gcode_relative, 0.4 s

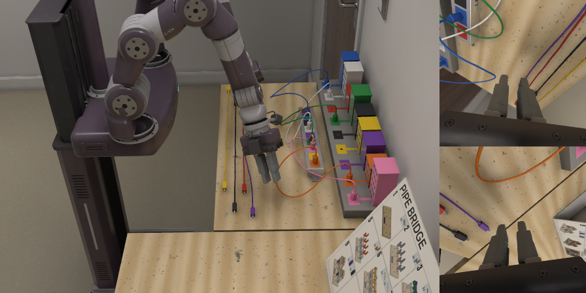R 419 -274 104, 25 -41 -88, 86 -32 39, 18. L 385 120 114, 27 38 -88, -93 -14 -35, 18. Base. Camera 364 -1375 1049, -5 79 -61, 100 3 -5

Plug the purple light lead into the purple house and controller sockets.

T1 G91 G1 X-36.1 Y-5.5 Z-25.8 A-14.6 B16.2 C5.8 S17.9
T2 G91 G1 X-11.3 Y52.6 Z-27.5 A16.9 B12.1 C0.7 S17.9
